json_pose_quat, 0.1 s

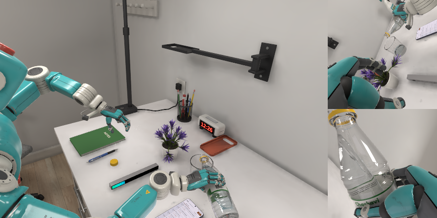R 552 -284 862, 67 -41 -62, 60 -20 78, 50, tips 15 0 83, 12 61 84, 2 59 83, -9 58 80, -18 57 72. L 404 33 932, 18 -18 -97, -74 62 -25, 45, tips 10 -3 82, 15 -58 83, 4 -58 83, -7 -27 43, -14 -25 39. Camera 165 -572 1334, 51 73 -45, 83 -56 2
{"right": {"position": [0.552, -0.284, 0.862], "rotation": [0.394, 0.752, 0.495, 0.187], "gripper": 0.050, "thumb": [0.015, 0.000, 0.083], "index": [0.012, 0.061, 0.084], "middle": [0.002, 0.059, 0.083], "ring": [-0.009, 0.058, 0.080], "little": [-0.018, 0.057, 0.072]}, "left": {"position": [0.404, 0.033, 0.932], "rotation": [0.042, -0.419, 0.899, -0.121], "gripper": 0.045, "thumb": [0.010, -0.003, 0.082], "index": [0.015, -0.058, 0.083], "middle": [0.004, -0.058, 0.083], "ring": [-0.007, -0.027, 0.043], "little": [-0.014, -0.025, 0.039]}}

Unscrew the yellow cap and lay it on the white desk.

{"right": {"position": [0.552, -0.284, 0.868], "rotation": [0.409, 0.742, 0.505, 0.163], "gripper": 0.035, "thumb": [0.012, 0.039, 0.076], "index": [0.013, 0.044, 0.084], "middle": [0.003, 0.047, 0.081], "ring": [-0.008, 0.054, 0.080]}}
